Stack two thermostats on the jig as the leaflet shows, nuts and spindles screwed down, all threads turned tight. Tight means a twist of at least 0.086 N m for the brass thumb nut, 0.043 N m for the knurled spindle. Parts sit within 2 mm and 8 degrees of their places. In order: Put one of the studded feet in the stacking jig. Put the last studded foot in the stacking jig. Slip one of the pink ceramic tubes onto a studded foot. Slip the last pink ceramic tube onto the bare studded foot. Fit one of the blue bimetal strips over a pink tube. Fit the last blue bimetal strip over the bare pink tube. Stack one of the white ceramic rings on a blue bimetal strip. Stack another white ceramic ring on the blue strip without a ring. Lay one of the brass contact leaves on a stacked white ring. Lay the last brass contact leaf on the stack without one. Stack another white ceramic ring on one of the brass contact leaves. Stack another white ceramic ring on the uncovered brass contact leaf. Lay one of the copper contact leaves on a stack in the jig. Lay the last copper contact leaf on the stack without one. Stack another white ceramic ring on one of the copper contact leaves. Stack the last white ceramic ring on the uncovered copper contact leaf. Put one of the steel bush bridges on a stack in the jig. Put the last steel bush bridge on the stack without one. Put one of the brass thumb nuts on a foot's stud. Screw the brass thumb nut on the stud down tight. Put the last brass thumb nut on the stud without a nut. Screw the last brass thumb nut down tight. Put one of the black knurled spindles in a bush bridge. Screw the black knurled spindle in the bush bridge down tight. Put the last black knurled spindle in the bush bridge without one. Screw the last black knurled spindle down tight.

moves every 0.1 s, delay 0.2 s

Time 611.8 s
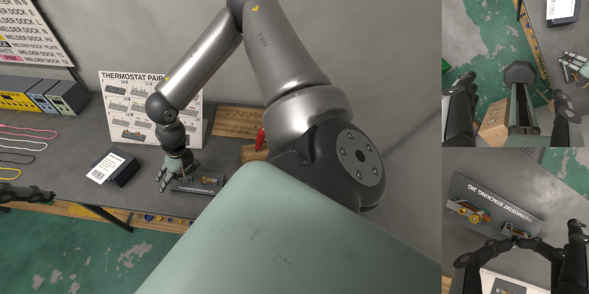C552 R467645330500600500407500463007t500486628i523590639m500510630r477591638e515527363 L415570264501600499561500579126t500576645i523426647m500426647r477426647e401487190 E448552

R501500500499549500500i500496502r500494503
R501500500499546500500i500495502r500494503
R501500499500532501500i500495502r500494503
R501500499500516501500i500495502r500494503
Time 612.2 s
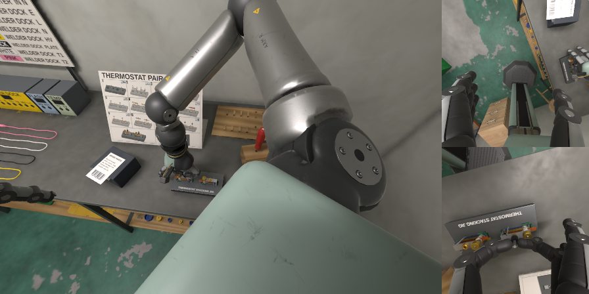C552 R467645330500600500406500535007t500486628i523584642m500511630r477585642e515529364 L415570264501600499561500579126t500576645i523426647m500426647r477426647e401487190 E448552

R501500499500506500500
hold
hold
Rt500505498m500491496
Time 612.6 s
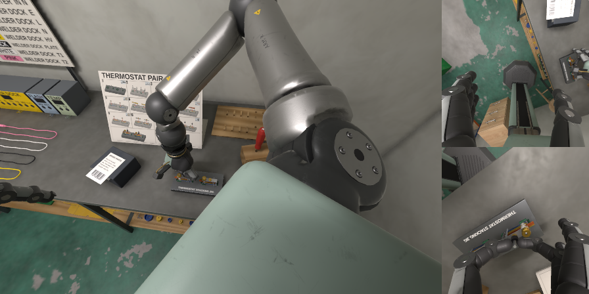C552 R467645330500600500417500555007t500486628i523579644m500511630r477579645e516529364 L415570264501600499561500579126t500576645i523426647m500426647r477426647e401487190 E448552

Rt500502499m500497499
R501500499500498500500t500499500m500501500r500501500
R501500499500496500500
R501500499500490500500t500498500m500501500
R500500499500482500500t500498500m500502500r500499500
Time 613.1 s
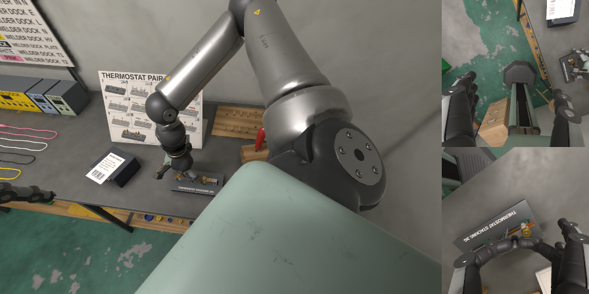C552 R467645330500600500416500554007t500486628i523579644m500511630r477579645e516529364 L415570264501600499561500579126t500576645i523426647m500426647r477426647e401487190 E448552

R500499499501467500500t500496500m500504500
R500499499501453500500t500497500m500505501
R500499498501447500500i500508496r500508496
R500499498500446500500i500513493m500502500r500515491
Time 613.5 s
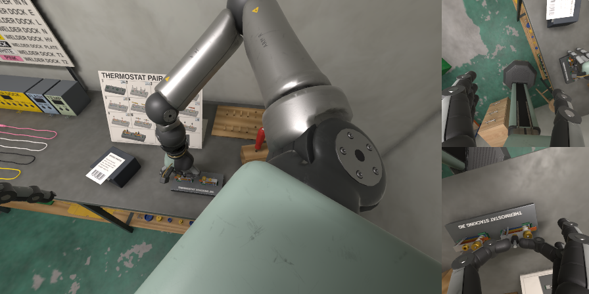C552 R467645330500600500402500519013t500483628i523579644m500514630r477578645e515528363 L415570264501600499561500579126t500576645i523426647m500426647r477426647e401487190 E448552

R501499499500447500500i500514492r500516490
R500499499501447500500i500513492r500515490e496495498
R501499499501446499500i500511492r500511492
R501499499501447499500i500508494
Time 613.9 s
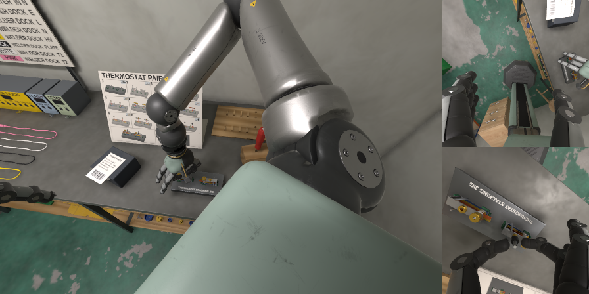C552 R467645330500600500419500442017t500482628i523592637m500516630r477593636e513524362 L415570264501600499561500579126t500576645i523426647m500426647r477426647e401487190 E448552

R500499499500446500500r500502498
R500499499500446500500i500504496r500502498e497495497
R501500499501447500500i500503497r500503497
R501499499501446500500i500503497
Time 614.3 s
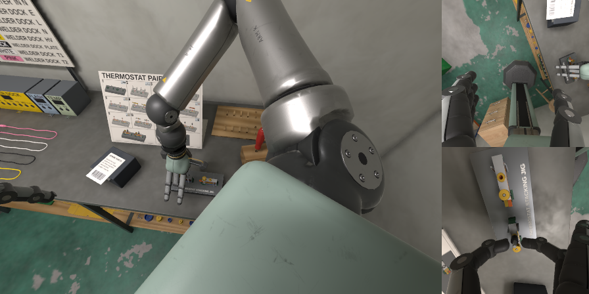C552 R467646329500600500486500401017t500482628i523600631m500517630r477600632e511522360 L415570264501600499561500579126t500576645i523426647m500426647r477426647e401487190 E448552

R501499499501446500500e502503502
R501499499500450499500r500504496e504507504
R501500500500464499500
R500499500501483500500r500503498
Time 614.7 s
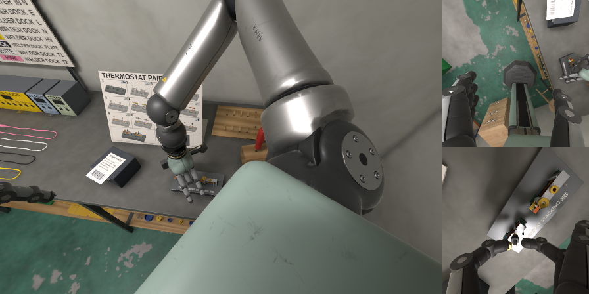C552 R467645329500600500562500421017t500482628i523600631m500517630r477600632e511520360 L415570264501600499561500579126t500576645i523426647m500426647r477426647e401487190 E448552

R500499499501494500500
R501499499500498500500
hold
hold
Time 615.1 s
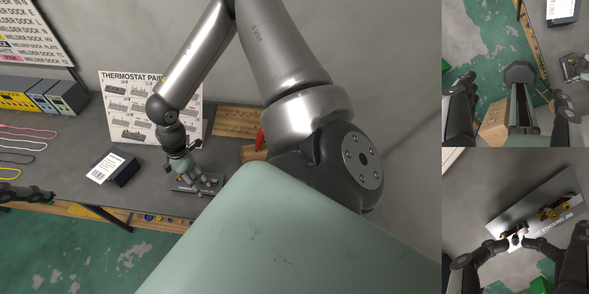C552 R467645330500600500579500439017t500482628i523600631m500517630r477602630e510520359 L415570264501600499561500579126t500576645i523426647m500426647r477426647e401487190 E448552

R500499499500501500500t500502500i500502498m500499500
R500499499500503500500t500505500m500495500
R500500499500505500500
R501500499500510500500i500503497m500495500
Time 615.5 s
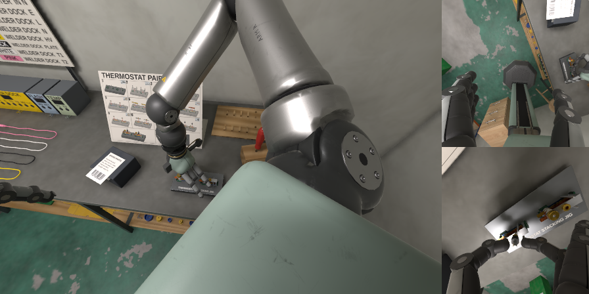C552 R467645330500600500579500438016t500483628i523600632m500516630r477603629e510520359 L415570264501600499561500579126t500576645i523426647m500426647r477426647e401487190 E448552

R501499499500526501500t500503500m500495500
R500499499500541501500t500498500m500499500
R500500499500546500500t500501499i500503498m500496498r500498501e502508504
R500500499500549500500i500501499m500495497r500495504
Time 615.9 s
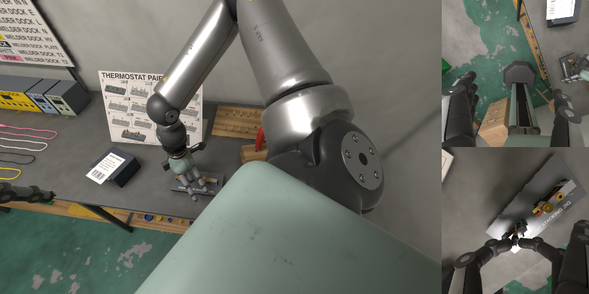C552 R467645330500600500558500419008t500486629i523599632m500511631r477603629e511521360 L415570264501600499561500579126t500576645i523426647m500426647r477426647e401487190 E448552

R500500499499548500500t500503499i500499501r500495504
R500500499499549500500i500497503
R501500499500548500500i500496503r500496503
R501500500500548500500i500498502r500496503e504508504
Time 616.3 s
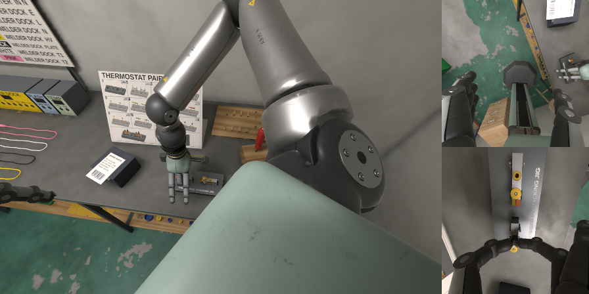C552 R467645329500600500489500401007t500486628i523600632m500510630r477598633e513524361 L415570264501600499561500579126t500576645i523426647m500426647r477426647e401487190 E448552

R501500500500548501500i500498501r500496503
R501500499500549501500i500497502r500497503
R501500499500548500500
R501500499499549500500i500497502r500498501
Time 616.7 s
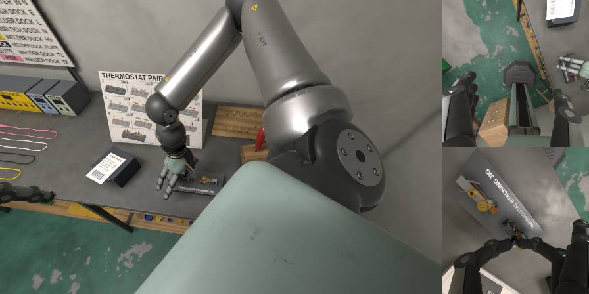C552 R467645330500600500426500432007t500486628i523596635m500511630r477594636e514527363 L415570264501600499561500579126t500576645i523426647m500426647r477426647e401487190 E448552

R501500499499549501500r500499500
R501500499500548501500
R501500499500547500500r500500501
R501500499499545500500
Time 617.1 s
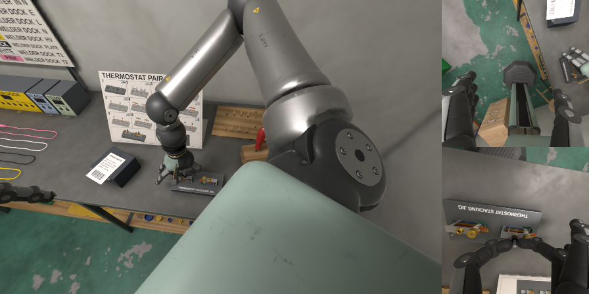C552 R467646330500600500400500500007t500486628i523592637m500511630r477592637e515528363 L415570264501600499561500579126t500576645i523426647m500426647r477426647e401487190 E448552

R500500499500532500500
R500500499500516500500m500495498r500502498
R500500499500506501500r500504497
Rr500503498
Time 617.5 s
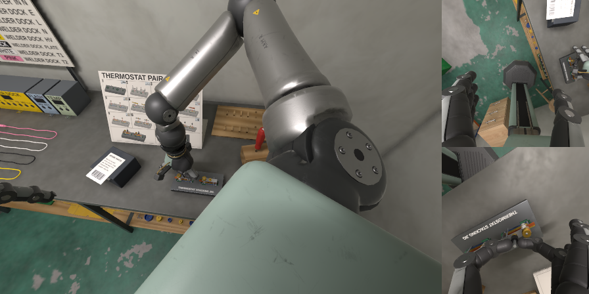C552 R467646330501600500415500553007t500486628i523592637m500511630r477592638e515529364 L415570264501600499561500579126t500576645i523426647m500426647r477426647e401487190 E448552

Rr500499500
Rr500501499
Rm500496499
Rt500501500m500499500r500502499
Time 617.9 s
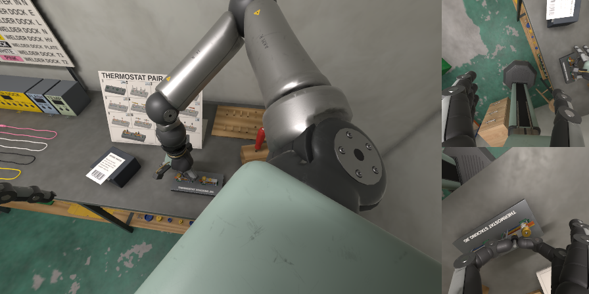C552 R467646330500600500417500556007t500486628i523592637m500511630r477594637e516530364 L415570264501600499561500579126t500576645i523426647m500426647r477426647e401487190 E448552

R500499499t500499500m500501500
Rr500499501
Rt500498500m500501500
R501500499500500500500t500498500m500502500
Rt500496500i500501499m500504500r500501500
R500499499t500497500i500506496m500504500r500504497
Ri500507495r500505496
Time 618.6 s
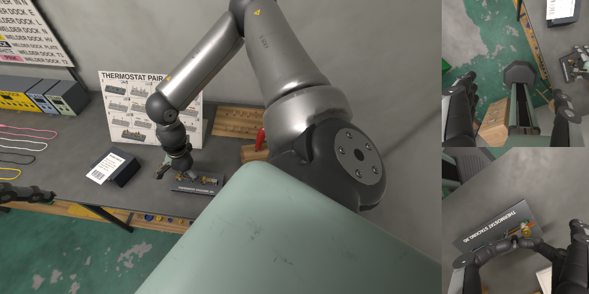C552 R467646330500600500417500555010t500485629i523592637m500512630r477596635e516530364 L415570264501600499561500579126t500576645i523426647m500426647r477426647e401487190 E448552

Ri500507495m500502500
Ri500504496r500504497
R501499499500498500500i500503497
R501499499500496500500i500503497r500502498
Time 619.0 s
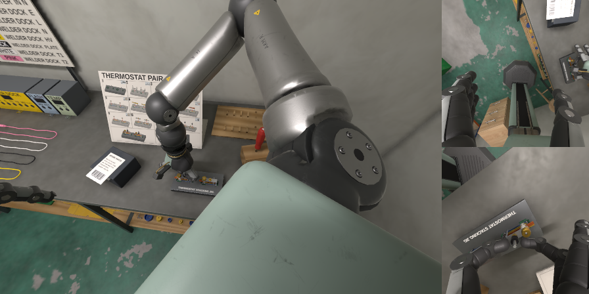C552 R467646330500600500417500555016t500482628i523599632m500516630r477600632e516530364 L415570264501600499561500579126t500576645i523426647m500426647r477426647e401487190 E448552

R501499499500490500500i500502498r500502498
R500499499501482500500r500503497
R500499499501467500500i500503498
R500499498500453500500i500503498
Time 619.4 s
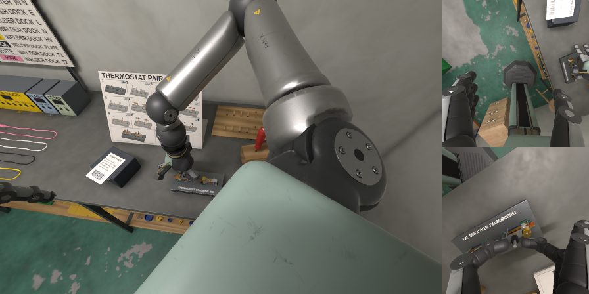C552 R467646330500600500413500549017t500482628i523599632m500516630r477600631e516529364 L415570264501600499561500579126t500576645i523426647m500426647r477426647e401487190 E448552

R501499498500448499500i500504496
R500499499501447500500
R500500499501446500500i500503497
R501500499501447500500e495495497
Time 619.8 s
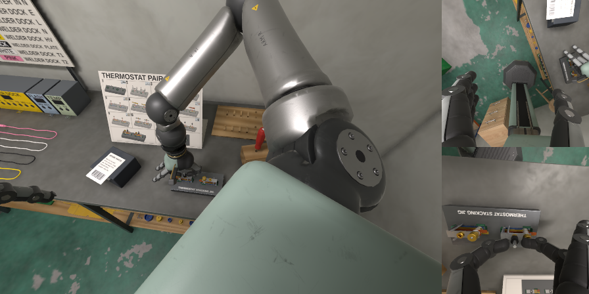C552 R467645329500600500401500489017t500482628i523600631m500516630r477600631e514526362 L415570264501600499561500579126t500576645i523426647m500426647r477426647e401487190 E448552

R501499499501446499500
R501499499500446499500
R500499499500446500500e496496497
R501499499501446500500i500504496
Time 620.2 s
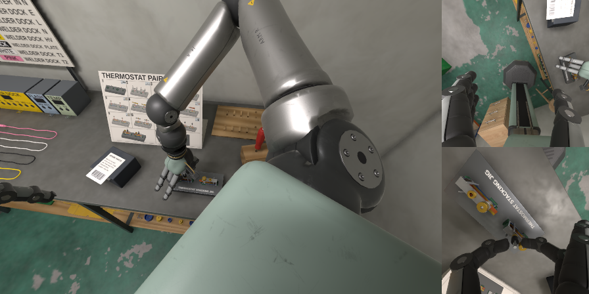C552 R467646329500600500439500420017t500482628i523600632m500516630r477600631e512523361 L415570264501600499561500579126t500576645i523426647m500426647r477426647e401487190 E448552

R501499499501447500500
R501499499500447500500
R501499499500447500500e503504502
R501499499501449500500e504508504
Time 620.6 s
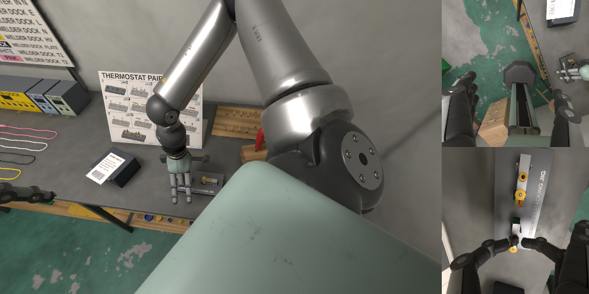C552 R467646329500600500517500401017t500482628i523600632m500516630r477600631e510520359 L415570264501600499561500579126t500576645i523426647m500426647r477426647e401487190 E448552

R501500500501465500500
R500500500500482500500
R500499499500493500500
hold
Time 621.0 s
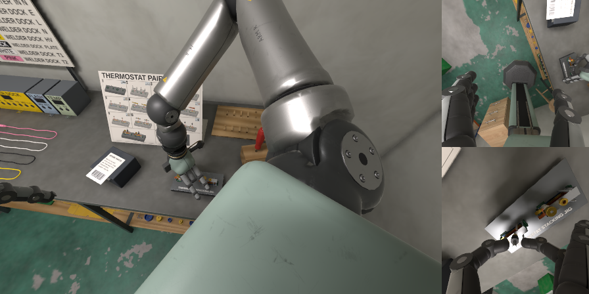C552 R467646329500600500575500434017t500482628i523600632m500516630r477600631e511521360 L415570264501600499561500579126t500576645i523426647m500426647r477426647e401487190 E448552

hold
hold
R501499499500501500500t500503500i500503497m500497500r500502498
R501499499500502500500t500505500m500495500
R500499499500505500500
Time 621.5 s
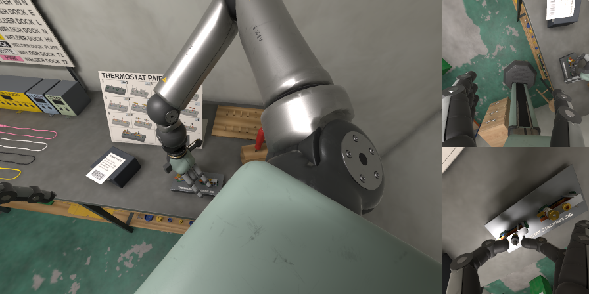C552 R467646329500600500579500439017t500482628i523600632m500516630r477600631e511521360 L415570264501600499561500579126t500576645i523426647m500426647r477426647e401487190 E448552

R500500499500511500500t500504500i500503497m500495500r500503497
R500500499500526500500t500503500m500495500
R500499499500540500500t500498500m500499500
R500500500500547500500t500501499i500503498m500496498r500502498
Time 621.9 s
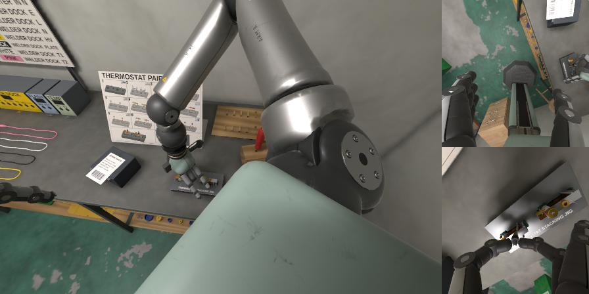C552 R467646329500600500574500432008t500486629i523599632m500512630r477599632e511521360 L415570264501600499561500579126t500576645i523426647m500426647r477426647e401487190 E448552

R500500500500549500500t500502498i500501499m500495497r500500499e504511505
R501500499500548501500t500503498i500499501m500495497r500499500
R501500499500548501500i500497503m500495498
R501500499499549500500t500504498i500496504m500494497r500501499
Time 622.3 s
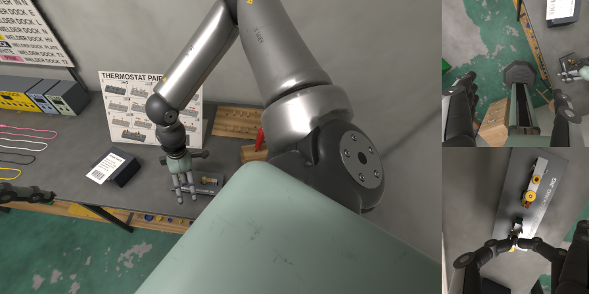C552 R467646330500600500516500401007t500486629i523600631m500510630r477598633e512524361 L415570264501600499561500579126t500576645i523426647m500426647r477426647e401487190 E448552

R501500499499548500500r500501499
R501500499500548500500t500505498i500497503m500492496r500501500
R501500499500549500500i500497502r500501500
R501500500500547501500m500491495r500499500e504509503
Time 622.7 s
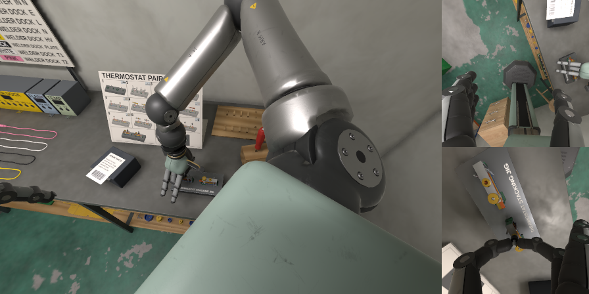C552 R467646329500600500447500415007t500486628i523596635m500510630r477593637e514526362 L415570264501600499561500579126t500576645i523426647m500426647r477426647e401487190 E448552

R501500500500548501500t500506497i500496503m500490494
R501500499499549501500t500507497i500494504m500489494r500498502
R501500499499549500500
R501500499499548500500i500498501m500488494r500501499
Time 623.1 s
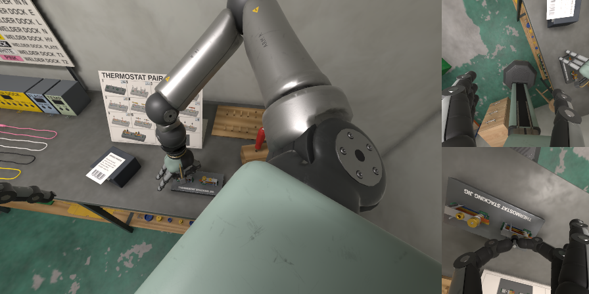C552 R467645330500600501404500472007t500486628i523593637m500511630r477590640e515528363 L415570264501600499561500579126t500576645i523426647m500426647r477426647e401487190 E448552

R500500499500545501500i500497501m500488493r500499500e497499499
R500500499500532501500i500497502r500497502
R500500499500516500500i500495503r500495503
hold
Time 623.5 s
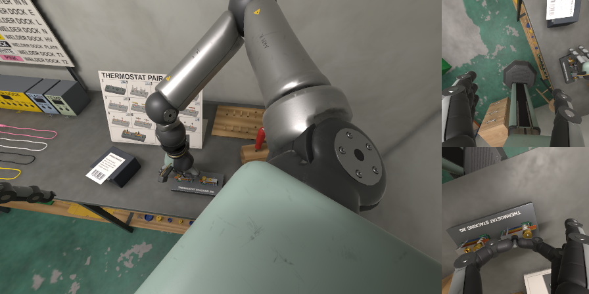C552 R467645330500600500410500543007t500486629i523587641m500511631r477589640e515529363 L415570264501600499561500579126t500576645i523426647m500426647r477426647e401487190 E448552

R500500499500502500500i500498501
hold
Ri500499500r500498501
Rt500505497m500491495
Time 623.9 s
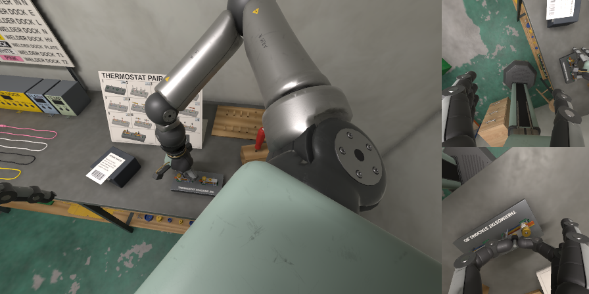C552 R467646330501600500417500556007t500486629i523583643m500511631r477585642e515529363 L415570264501600499561500579126t500576645i523426647m500426647r477426647e401487190 E448552

Rt500502499m500497498r500500499
Rt500499500i500501500m500501500r500501499
R500500499500498500500
R500499499500496500500t500498500m500501500r500501500
R501499499500490500500m500502500
R501499499500482500500t500496500i500501499m500504500r500501500
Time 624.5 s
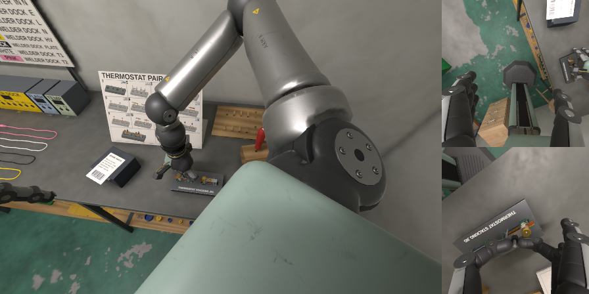C552 R467646330501600500417500555008t500486629i523583643m500511630r477584642e515529363 L415570264501600499561500579126t500576645i523426647m500426647r477426647e401487190 E448552

R500499499501467500500i500510494m500505500r500509494
R500499499501453500500i500515490r500511492
R500499498500447500500i500514490m500502500r500511492e497496498
R501499498500446500500i500509493r500510492
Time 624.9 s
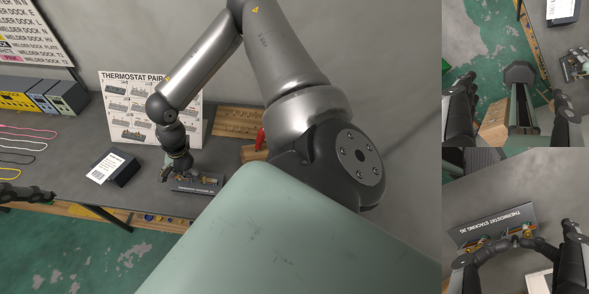C552 R467646330500600500404500529014t500483629i523585642m500515631r477587641e514527363 L415570264501600499561500579126t500576645i523426647m500426647r477426647e401487190 E448552

R501499499501447500500i500507494r500507494
R500499499501447500500i500504497r500505496
R500500499501445499500i500504497e495495498
R500499499500446499500
